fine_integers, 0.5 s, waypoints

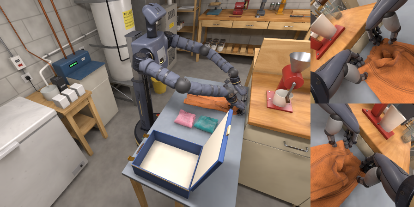R 708 -58 16, -7 5 -100, 91 41 -4, 28, tips 15 26 124, 21 69 125, 4 70 125, -13 66 122, -28 69 110. L 709 66 17, -6 -6 -100, -91 41 3, 27, tips 15 -27 124, 21 -69 125, 4 -69 125, -13 -66 122, -28 -68 109. Base. Camera 637 -1046 854, -39 66 -64, 89 45 -9
70806,-5839,1629,-16567,-25622,-83,2800,1514,2628,12371,2100,6873,12513,412,6983,12502,-1279,6604,12193,-2782,6859,10954,70912,6646,1694,16667,-25626,207,2738,1516,-2652,12367,2075,-6871,12451,400,-6909,12468,-1275,-6648,12169,-2767,-6846,10934,0,0,0

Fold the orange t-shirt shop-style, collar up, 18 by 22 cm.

70570,-6027,1365,-16565,-25611,-73,1734,1593,3340,12272,2100,6521,12458,413,6681,12446,-1276,6302,12187,-2789,6500,10956,70643,6812,1448,16664,-25609,174,1664,1594,-3397,12285,2076,-6478,12433,403,-6633,12458,-1274,-6342,12167,-2766,-6540,10933,-3,0,1
